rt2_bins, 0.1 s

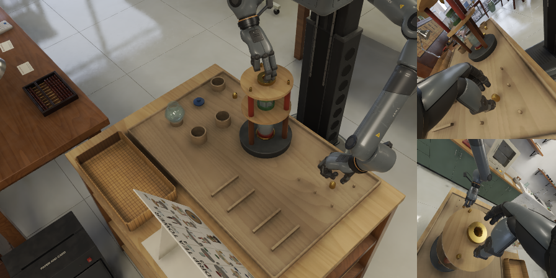R 432 187 338, 0 1 -100, 25 97 2, 72, tips 17 2 124, 28 90 125, 6 91 125, -13 40 66. L 392 500 68, 1 0 -100, -26 97 0, 33, tips 17 -22 124, 26 -72 125, 6 -71 125, -13 -40 67. Base. Camera 1092 943 1173, -33 -57 -75, -81 58 -9

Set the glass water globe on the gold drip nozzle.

0 140 117 132 128 128 128 64 128 128 128 128 128 128 128 128 128 128 128 128 128 128 128 128 128 128 167 128 128 128 128 128 128 128 128 128 128 128 128 128 128 128
